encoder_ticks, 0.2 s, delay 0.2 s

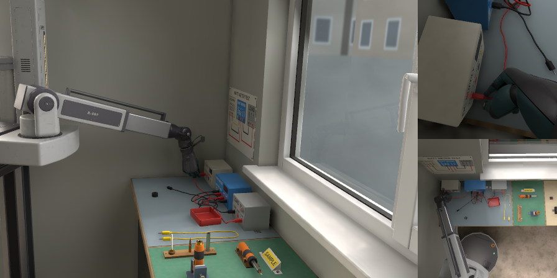R joints -44 74 209 -8 -59 144, 605 511 35, 28 67 -69, 8 -73 -68, 0, tips 12 41 120, 16 60 122, 7 36 80, -8 29 71, -17 30 62. Torso joints 690. Base. Camera 858 -1565 678, -10 97 -22, 99 11 4
1549,2887,209,1958,1382,3685,0,12,41,120,16,60,122,7,36,80,-8,29,71,-17,30,62,690,0,0,2048

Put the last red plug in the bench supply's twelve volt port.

1549,2887,211,1956,1387,3685,8,16,29,122,15,67,123,7,37,87,-9,31,77,-18,33,70,690,0,0,2048
